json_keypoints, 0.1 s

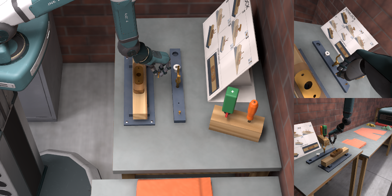R 497 234 151, 1 0 -100, 89 45 1, 0, tips 15 39 125, 24 54 126, 6 55 126. Camera 624 -888 1603, -9 56 -82, 99 15 0
{"arm": {"points": [495.9, 234.7, 271.5, 487.7, 229.9, 151.4, 505.7, 239.0, 151.5], "thumb": [15.0, 39.0, 124.7], "index": [24.4, 53.9, 125.9], "middle": [6.2, 54.5, 125.7]}}

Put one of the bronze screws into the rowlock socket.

{"arm": {"points": [465.0, 257.4, 274.3, 457.2, 252.1, 154.3, 474.4, 262.3, 154.4], "thumb": [15.1, 42.3, 123.8], "index": [23.9, 52.0, 125.2], "middle": [6.1, 53.0, 125.1]}}
